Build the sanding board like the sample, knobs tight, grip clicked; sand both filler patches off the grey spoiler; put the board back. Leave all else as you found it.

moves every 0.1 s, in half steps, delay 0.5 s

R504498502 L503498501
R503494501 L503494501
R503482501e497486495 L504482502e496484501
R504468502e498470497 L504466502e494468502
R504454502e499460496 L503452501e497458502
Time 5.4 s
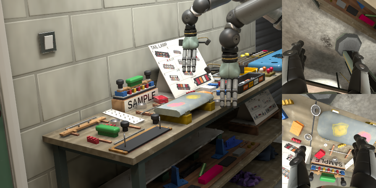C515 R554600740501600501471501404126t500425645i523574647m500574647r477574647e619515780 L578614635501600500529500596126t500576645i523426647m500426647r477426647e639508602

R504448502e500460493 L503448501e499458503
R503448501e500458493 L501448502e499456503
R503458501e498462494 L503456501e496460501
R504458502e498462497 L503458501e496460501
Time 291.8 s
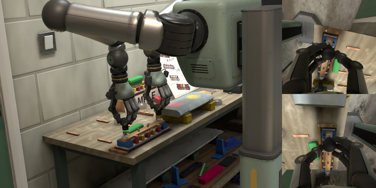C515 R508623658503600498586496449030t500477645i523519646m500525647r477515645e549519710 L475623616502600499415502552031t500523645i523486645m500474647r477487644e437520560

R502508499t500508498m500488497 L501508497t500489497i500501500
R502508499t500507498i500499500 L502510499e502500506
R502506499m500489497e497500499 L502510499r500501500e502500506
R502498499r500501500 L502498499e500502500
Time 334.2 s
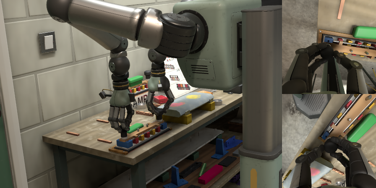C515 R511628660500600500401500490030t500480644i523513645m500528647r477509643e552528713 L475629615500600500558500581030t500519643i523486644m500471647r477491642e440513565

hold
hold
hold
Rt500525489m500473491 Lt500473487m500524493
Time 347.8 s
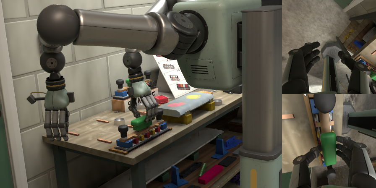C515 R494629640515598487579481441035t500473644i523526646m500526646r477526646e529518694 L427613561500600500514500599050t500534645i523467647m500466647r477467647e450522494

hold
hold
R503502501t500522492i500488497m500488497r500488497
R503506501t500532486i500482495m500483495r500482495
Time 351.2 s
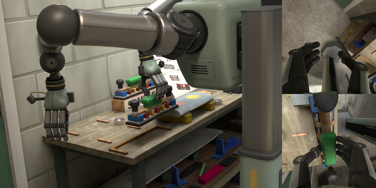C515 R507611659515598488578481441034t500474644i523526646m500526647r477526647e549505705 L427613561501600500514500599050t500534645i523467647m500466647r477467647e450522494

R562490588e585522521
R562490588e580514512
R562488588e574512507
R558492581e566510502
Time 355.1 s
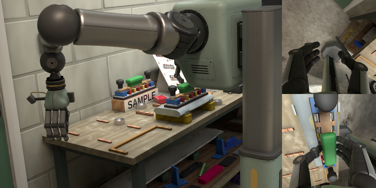C515 R547613715515598487578480441034t500475644i523526647m500526647r477526647e605516719 L427613561500600500514500599050t500534645i523467647m500466647r477467647e450522494

R458496454
R453496447
R455496450
R465496461
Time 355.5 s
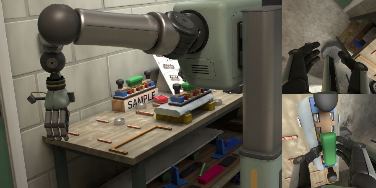C515 R551613721515598487578480441034t500475644i523526647m500526647r477526647e607517719 L427613562500600500514500599050t500534645i523467647m500466647r477467647e450522494

R477496477
R494496499
R511498517
R526498536
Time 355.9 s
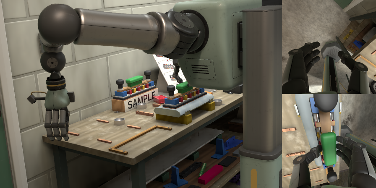C515 R542613712515598487578480441034t500475644i523526647m500526647r477526647e598515720 L427613562500600500514500599050t500534645i523467647m500466647r477467647e450522494

R539498549
R545498554
R543498551
R534500537
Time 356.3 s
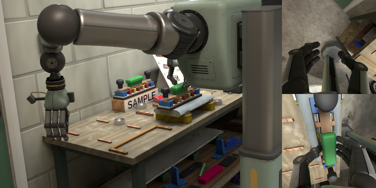C515 R537613708515598487578480441034t500475644i523526647m500526647r477526647e595515720 L427613561500600500514500599050t500534645i523467647m500466647r477467647e450522494

R523498521
R509498499
R494498480
R481498460
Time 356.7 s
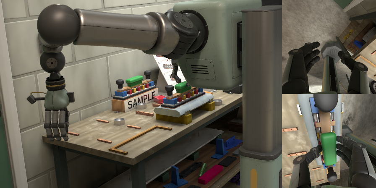C515 R544613718515598487578480441034t500475644i523526647m500526647r477526647e602517720 L427613561500600500514500599050t500534645i523467647m500466647r477467647e450522494

R472498449
R480498463
hold
R501498497
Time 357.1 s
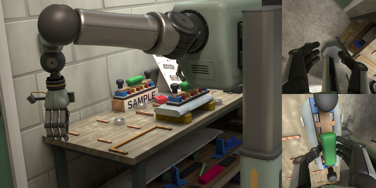C515 R549613723515598487578480441034t500475644i523526647m500526647r477526647e606518720 L427613562500600500514500599050t500534645i523467647m500466647r477467647e450522494

hold
R502494499
R501480497
R497464492
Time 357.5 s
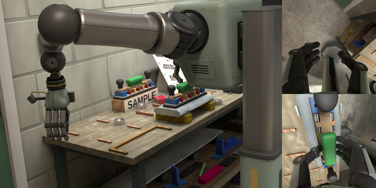C515 R544613715515598487578480441034t500475644i523526647m500526647r477526647e603517720 L427613562500600500514500599050t500534645i523467647m500466647r477467647e450522494

R484458472
R469462449
R455470427498500501500
R445480416e441478498
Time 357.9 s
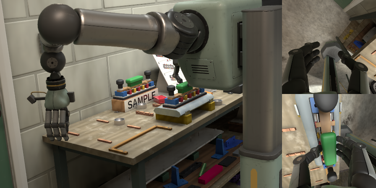C515 R544613715515598487578480441034t500474644i523526647m500526647r477526647e603517720 L427613562500600500514500599050t500534645i523467647m500466647r477467647e450522494

R441490410498498504500e432478494
R444494410e429486494
R445496412497500502500e422490491
R444496410e417490487
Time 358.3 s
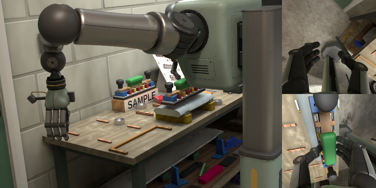C515 R541607710515598488578480441034t500474644i523526647m500526647r477526647e600515720 L428612562500600500514500599050t500534645i523467647m500466647r477467647e450522494

R445496412497500502500e417494483
R445494412e420496480
R443494413497500502500e420496476
R445496416497500502500e418500470
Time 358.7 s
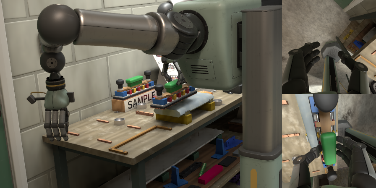C515 R529606691514598487579481441034t500474644i523526647m500526647r477526647e587511719 L427613562500600500514500599050t500534645i523467647m500466647r477467647e450522494

R447500415e419504467
R450502420498500504500e423508462
R453508425e431510464
R460514435497498502500e440512467
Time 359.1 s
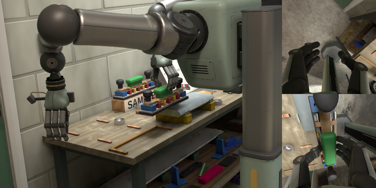C515 R516607672514598486579480442034t500474644i523526647m500526647r477526647e568509715 L427613562500600500514500599050t500534645i523467647m500466647r477467647e450522494

R468524447497498502500e447520470
R474532460e456526476
R483538470e465530483
R490538480e473530489
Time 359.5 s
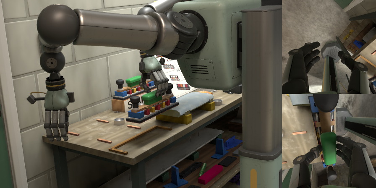C515 R503609651513598485579481442034t500474644i523526647m500526647r477526647e546511705 L427613561500600500514500599050t500534645i523467647m500466647r477467647e450522494

R496530491e484522494
R502522496e492518498
R503510501e498508501
Re501502502
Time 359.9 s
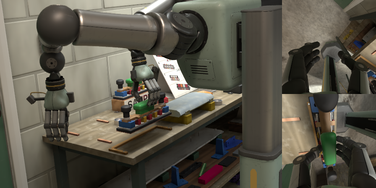C515 R496615641513598484580480443034t500474644i523526647m500526647r477526647e538514700 L427613561500600500514500599050t500534645i523467647m500466647r477467647e450522494

Ri500483495r500481493
hold
R503492501498500501500
hold
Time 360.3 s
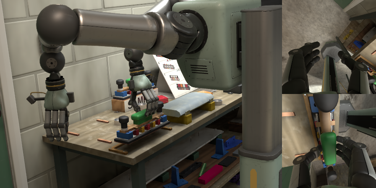C515 R495624638513598484580480443034t500474644i523526647m500526647r477526647e533521698 L427613561501600500514500599050t500534645i523467647m500466647r477467647e450522494

hold
hold
hold
R504496499498500504500
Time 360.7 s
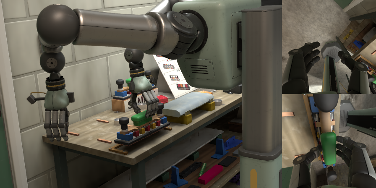C515 R495624638513598484580481443034t500474644i523526647m500526647r477526647e533521698 L427613561501600500514500599050t500534645i523467647m500466647r477467647e450522494

R503500501496500505500
R504506502495500503500
R504508502495500503500
R505506504
R506504506
